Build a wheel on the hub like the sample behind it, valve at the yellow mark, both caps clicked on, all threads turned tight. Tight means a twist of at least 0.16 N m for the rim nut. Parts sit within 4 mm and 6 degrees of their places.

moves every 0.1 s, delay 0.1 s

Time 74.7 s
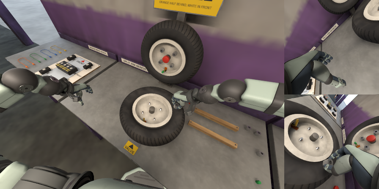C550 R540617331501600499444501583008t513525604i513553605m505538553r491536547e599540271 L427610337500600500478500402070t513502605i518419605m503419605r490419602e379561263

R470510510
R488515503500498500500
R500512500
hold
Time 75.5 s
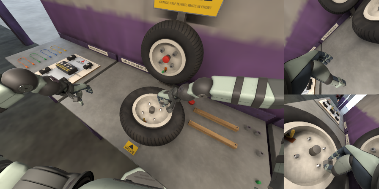C550 R529623335500600500441500581008t513525604i513553605m505538553r491536547e593542278 L427610337500600500478500402070t513502605i518419605m503419605r490419602e379561263

hold
R502499498
hold
R501504498
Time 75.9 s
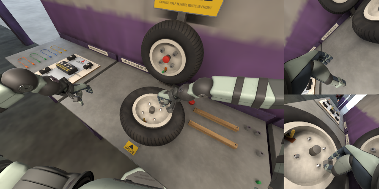C550 R529623335500600500441500581008t513525604i513553605m505538553r491536547e593542278 L427610337500600500478500402070t513502605i518419605m503419605r490419602e379561263

R500512497
R500517496
R501516497
R501512498
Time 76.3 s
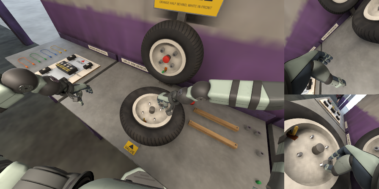C550 R529629334500600500441500581008t513525604i513553605m505538553r491536547e593545280 L427610337500600500478500402070t513502605i518419605m503419605r490419602e379561263

R501509499
R501506499e500508504
hold
hold
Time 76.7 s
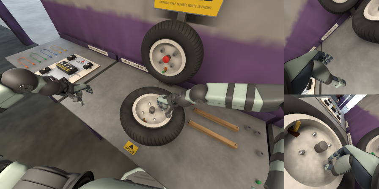C550 R529632335500600500441500581008t513525604i513553605m505538553r491536547e593547281 L427610337500600500478500402070t513502605i518419605m503419605r490419602e379561263

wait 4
R502499498
hold
Rt501523491i504476489r500501500
hold
hold
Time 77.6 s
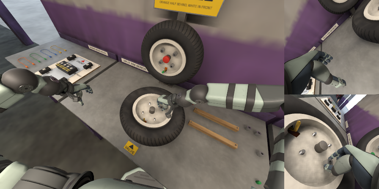C550 R529632334500600500441500581008t513526604i514554605m505538553r491536547e594547280 L427610337500600500478500402070t513502605i518419605m503419605r490419602e379561263

R500500498t501512497i501487496
R498501498t501500500i499500500r500499500
R497501497t501500500i499501500
R496501495t501500500
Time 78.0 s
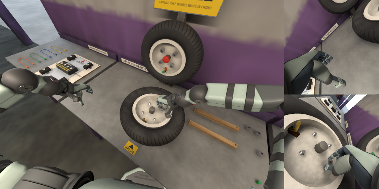C550 R528632334500600500441500581010t512524604i513555605m505538553r491536547e593547281 L427610337500600500478500402070t513502605i518419605m503419605r490419602e379561263

R494500494t501500500i500501500
R496499494t500499500
R508499493t500497500i500502500m500499502r500500502
R522499496m500499505r500499504
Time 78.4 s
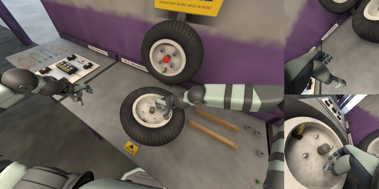C550 R528632332500600500441500581012t513523604i513556605m505538553r491536547e594547280 L427610337500600500478500402070t513502605i518419605m503419605r490419602e380561263

R523499510500500500500t500497500i500502500m500498506r501498505
R517501524i499496499m500500505r500499504
R496501520i499492499m500500503
R476500506m500500502r500500502
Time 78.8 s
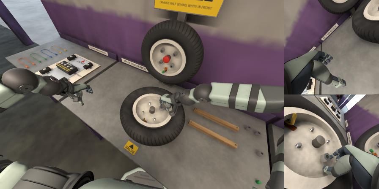C550 R533632338500600500441500581015t513520604i513559605m505536559r491534552e595548280 L427610337500600500478500402070t513502605i518419605m503419605r490419602e379561263

R474499485i500499500m500500502r500500502e487499508
R484499472i500501500m500500502e500499499
R505498476t508506500r500500501
R525499492t504504500
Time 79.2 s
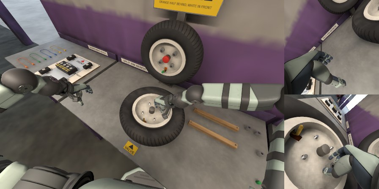C550 R527632331500600500441500581016t512519604i513559605m505536561r491534554e593547281 L427610337500600500478500402070t513502605i518419605m503419605r490419602e380561263

R527500512t501501500r500500501
R519501526
R497501521i499492499
R476500506m500500501
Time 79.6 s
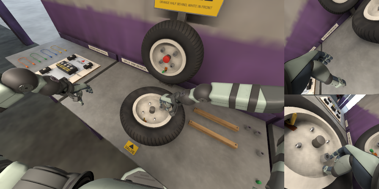C550 R533632338500600500441500581016t513520604i513560605m505536562r491534555e595548279 L427610337500600500478500402070t513502605i518419605m503419605r490419602e379561263

R473499485i500499500
R484498471e500497499
R504498475t508506500e513501492
R526500492
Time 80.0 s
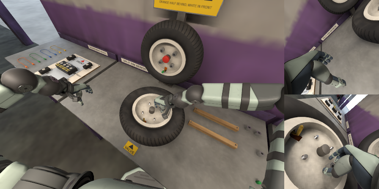C550 R525632332500600500441500581017t512518604i513558605m505536562r491534555e591547282 L427610337500600500478500402070t513502605i518419605m503419605r490419602e379561263

R528500513t501501500
R519501526t499500500
R497501521i499492499
R476500506
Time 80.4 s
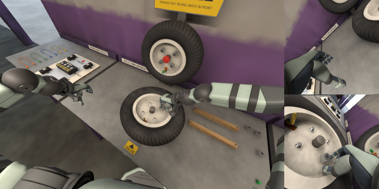C550 R532632338500600500441500581015t513520604i513559605m505536562r491534555e593548281 L427610337500600500478500402070t513502605i518419605m503419605r490419602e379561263

R473499485i500499500
R484498472t502501500
R504498475t509505500e514500491
R525499492
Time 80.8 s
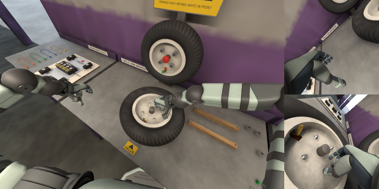C550 R527632332500600500441500581016t512519604i513558605m505536562r491534555e593547281 L427610337500600500478500402070t513502605i518419605m503419605r490419602e380561263

R528500513t501501500
R519501526
R497502520i499493499
R476500505t499500500
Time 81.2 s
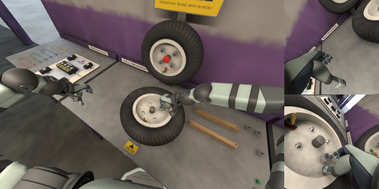C550 R532632338500600500441500581015t513520604i513559605m505536562r491534555e593549281 L427610337500600500478500402070t513502605i518419605m503419605r490419602e379561263

R473499485
R484498472
R505498476t508506500i500501500
R526499492i500501500e522504487
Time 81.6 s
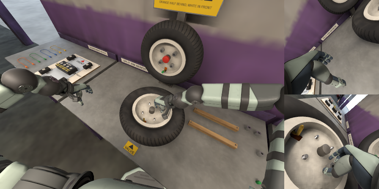C550 R525632332500600500441500581017t511518604i513558605m505536562r491534555e591547282 L427610337500600500478500402070t513502605i518419605m503419605r490419602e379561263

R528500513t501501500e515508493
R519501526i499497499e500507503
R497501521i499491499e487504511
R475499506i500497500
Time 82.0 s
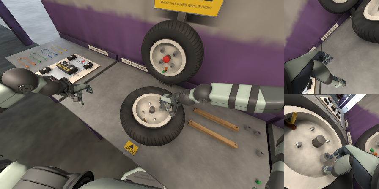C550 R534632338500600500441500581016t513520604i513560605m505536562r491534555e596549280 L427610337500600500478500402070t513502605i518419605m503419605r490419602e379561263

R473499485
R484498472
R505498476t508506500
R525499492t503504500
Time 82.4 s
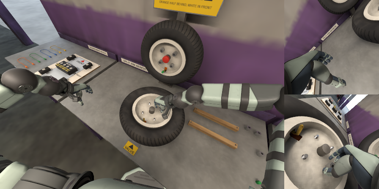C550 R525632332500600500441500581017t512518604i513559605m505536562r491534555e591547282 L427610337500600500478500402070t513502605i518419605m503419605r490419602e379561263

R527500512t501501500
R519501526
R497502520t499500500i499492499
R476500505i500497499e481503514
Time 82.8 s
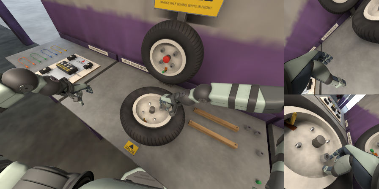C550 R532633338500600500441500581015t513520604i513559605m505536562r491534555e593548281 L427610337500600500478500402070t513502605i518419605m503419605r490419602e379561263

R473499485i500499500
R484498472t502501500i500501500
R505498476t509506500
R525499492t504504500
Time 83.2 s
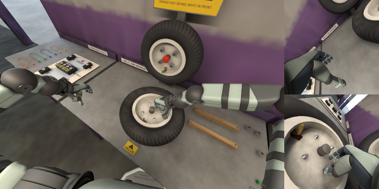C550 R527632332500600500441500581016t512519605i513559605m505536562r491534555e593547281 L427610337500600500478500402070t513502605i518419605m503419605r490419602e380561263

R528500513t501501500
R519501526
R497501521i499492499
R476500505i500497500
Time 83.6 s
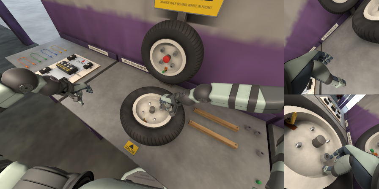C550 R533632338500600500441500581015t513520605i513560605m505536562r491534555e595548280 L427610337500600500478500402070t513502605i518419605m503419605r490419602e379561263

R473499485i500499500e487499509
R484498472e500499500
R505498476t508506500
R525499492
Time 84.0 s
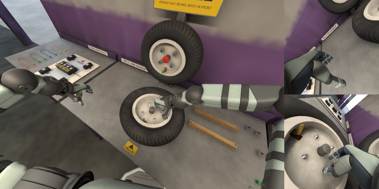C550 R527633332500600500441500581016t512519605i513559605m505536562r491534555e593548281 L427610337500600500478500402070t513502605i518419605m503419605r490419602e380562263

R527500512t501501500
R519501526t499500500
R497501521i499492499
R476500506
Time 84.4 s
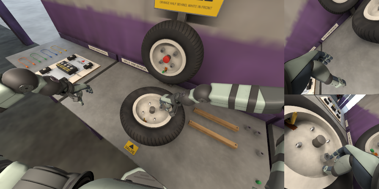C550 R533633338500600500441500581015t513520605i513560605m505536562r491534555e596549280 L427610337500600500478500402070t513502605i518419605m503419605r490419602e379561263

R474499485i500499500
R484498472t502501500
R504498476t509505500e513501492
R525500492
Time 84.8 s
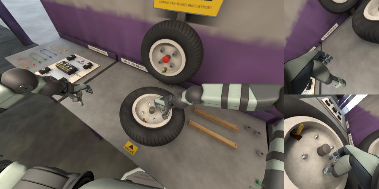C550 R525633332500600500441500581017t511518605i513558605m505536562r491534555e591547282 L427610337500600500478500402070t513502605i518419605m503419605r490419602e379561263

R528501512t501501500
R519501526
R498501521t499500500i499493499
R476500506
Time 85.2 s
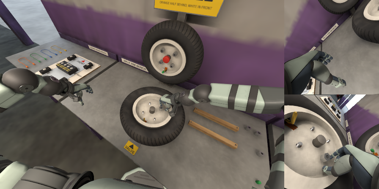C550 R533633338500600500441500581016t513520605i513560606m505536562r491534555e596549280 L427610337500600500478500402070t513502605i518419605m503419605r490419602e379561263

R473499485i500499500
R484498471
R505498475t508506500
R525499489e522504486
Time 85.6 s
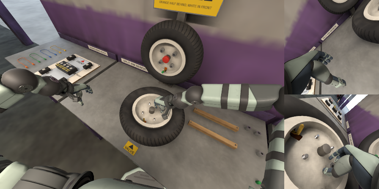C550 R527633331500600500441500581016t512519605i513558605m505536562r491534555e593547281 L427610337500600500478500402070t513502605i518419605m503419605r490419602e380562263

R524501498
Rt500501500i499498499
Rt499500500i499492499
Ri499488498
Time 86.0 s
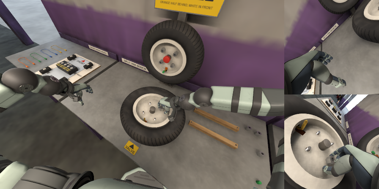C550 R532632331499600501440499580019t513521604i513568606m505536562r491534555e598549279 L427610337500600500478500402070t513502605i518419605m503419605r490419602e380561263

Ri499486498
Ri499484498
Ri500482497
Ri501481497
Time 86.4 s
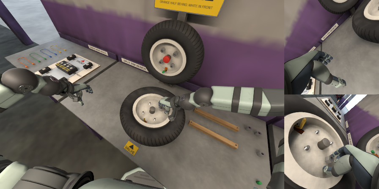C550 R532632331500600501441499581019t512520604i511568606m505536562r491534555e598548278 L427610337500600500478500402070t513502605i518419605m503419605r490419602e380561262

Ri502479497
R506501503i503478496
R510501517i503476496
R503501520i503478495
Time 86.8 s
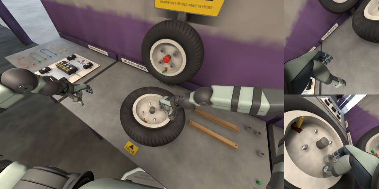C550 R533633335500600500441500581013t512520604i513555605m505536562r491534555e597549279 L427610337500600500478500402070t513502605i518419605m503419605r490419602e380561262

R483500512
R472499496i499507502
R477499478i498513504
R494499474t505505500i499514504
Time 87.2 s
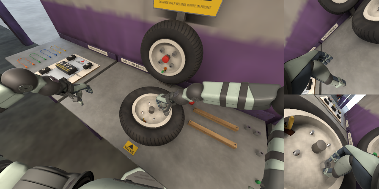C550 R527633337500600500441501581016t508514605i514548603m505536563r491534555e591549283 L427610337500600500478500402070t513502605i518419605m503419605r490419602e379561263

R518499484t505506499i499508501
R529500502t502502500e521505488
R525500520e509508497
R509501525t499499500i499494499e494506507
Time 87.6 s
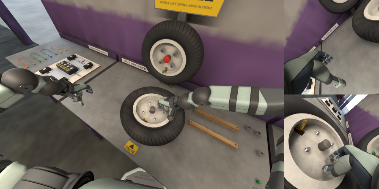C550 R532633334500600500441500581018t513521604i513565606m505536563r491534555e596548280 L427610337500600500478500402070t513502605i518419605m503419605r490419602e380561263

R484500514i500494500e481502514
R472499495i500498500e482499512
R477499477
R494499472t506504500
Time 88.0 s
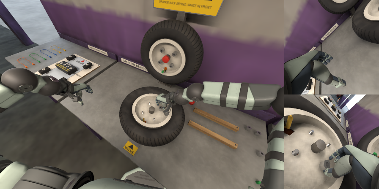C550 R527633337501600500441501581020t506515604i513558605m505536562r491534555e591549282 L427610337500600500478500402070t513502605i518419605m503419605r490419602e379561262

R517498483t507507500
R528499502t502502500
R524500521
R510502525
